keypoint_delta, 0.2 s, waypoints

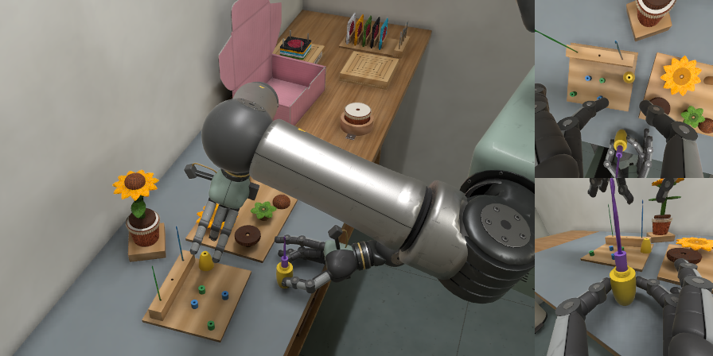R 24 1024 907, -98 17 -12, -12 0 99, 29, tips 0 -25 144, 23 78 145, 0 22 146, -23 78 145. L -118 913 941, -28 96 0, 23 7 97, 44, tips 0 32 145, 23 -102 129, 0 -30 147, -23 -103 129. Base. Camera 1061, -1 64 77, 100 2 0

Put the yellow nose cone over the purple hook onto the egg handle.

R500501500499501515503501485t500511497i500500500m500481493r500500500 L476568516469492502489495489t500501500i500499501m500500500r500500499 B500500500
